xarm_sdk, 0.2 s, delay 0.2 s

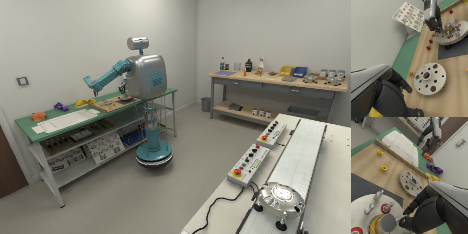R 465 28 106, 0 0 -100, 33 94 0, 0, tips 15 36 125, 16 56 126, 7 44 67. L 479 356 165, 0 0 -100, -71 70 0, 25, tips 15 -19 125, 15 -75 125, 6 -44 74. Base. Camera -1534 1245 739, 62 -67 -41, -75 -66 -4
right.set_servo_cartesian([464.9, 28.0, 106.3, -179.9, 0.0, 160.6])
right.set_gripper_position(0)
right.move_thumb(15.1, 35.6, 124.9)
right.move_index(15.9, 56.3, 126.0)
right.move_middle(6.7, 43.6, 67.4)
left.set_servo_cartesian([478.9, 356.4, 165.2, 179.8, -0.1, -134.6])
left.set_gripper_position(221)
left.move_thumb(15.2, -19.1, 124.5)
left.move_index(15.2, -74.6, 125.4)
left.move_middle(6.5, -43.6, 73.8)
base.move(0.0, 0.0, 0.0)

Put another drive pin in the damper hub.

right.set_servo_cartesian([466.4, 27.0, 106.0, -180.1, 0.1, 160.5])
right.set_gripper_position(2)
right.move_thumb(15.8, 41.6, 123.3)
right.move_index(16.8, 50.6, 124.3)
right.move_middle(6.7, 43.5, 68.0)
left.set_servo_cartesian([478.8, 356.3, 165.5, 179.8, -0.1, -134.6])
left.set_gripper_position(217)
left.move_thumb(15.5, -19.0, 124.5)
left.move_index(15.4, -73.7, 125.3)
left.move_middle(6.5, -42.8, 73.2)
